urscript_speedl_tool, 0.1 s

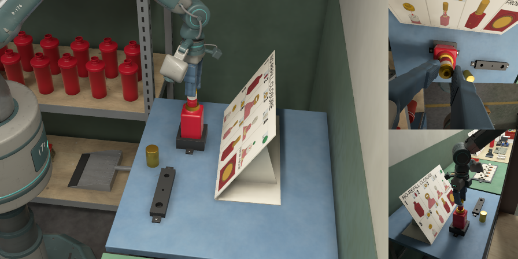R -9 947 1316, -4 99 -13, -31 -14 -94, 27. Base. Camera 1955, 0 64 77, 100 0 0

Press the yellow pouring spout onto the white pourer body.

speedl(in_tool([0.000, 0.000, 0.000, 0.00, 0.00, 0.00]), a=5)
rq_move(194)
set_base([0.000, 0.000, 0.00])
